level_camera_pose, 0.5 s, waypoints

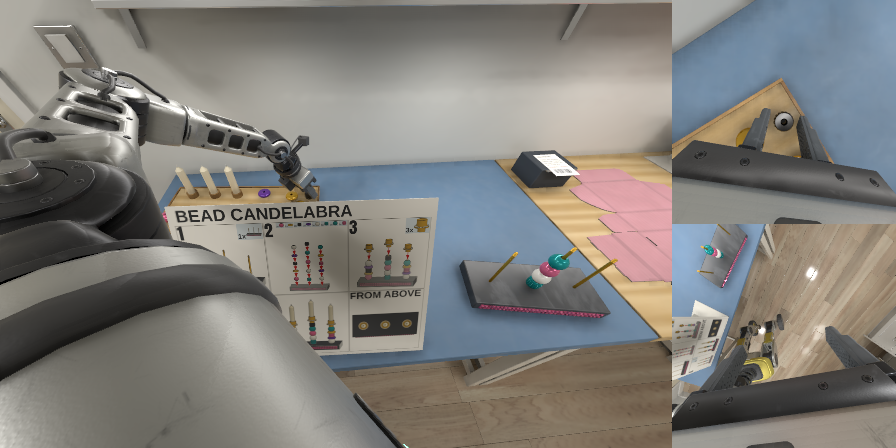R 437 -6 -76, 0 100 0, 72 0 -70, 110. L -86 483 577, 29 91 31, 73 1 -69, 38. Base. Head 44 48. Camera 517, 0 74 67, 100 0 0
R609498231500600500572500430110 L479621394529591531573501431038 B500500500 E500500

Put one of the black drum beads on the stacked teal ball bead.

L479621394529591531573501431014
